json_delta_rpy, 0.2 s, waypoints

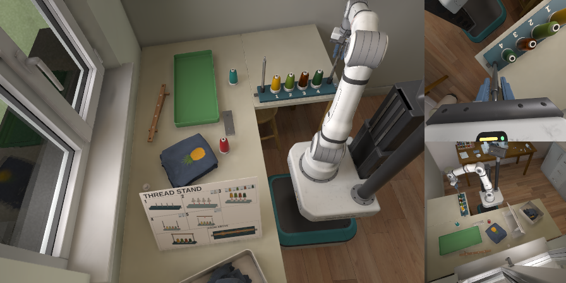R -98 -429 997, 0 0 -100, 85 -53 0, 24. Base. Camera 439 497 1907, 6 -52 -85, -99 7 -11

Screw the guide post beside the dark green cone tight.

{"arm": {"position": {"x": 0.1, "y": 0.0, "z": 0.2}, "rotation": {"roll": 0.0, "pitch": 0.0, "yaw": 0.1}, "grip": 0.08}, "base": {"forward": 0.1, "left": 0.0, "turn_left": 0.0}}
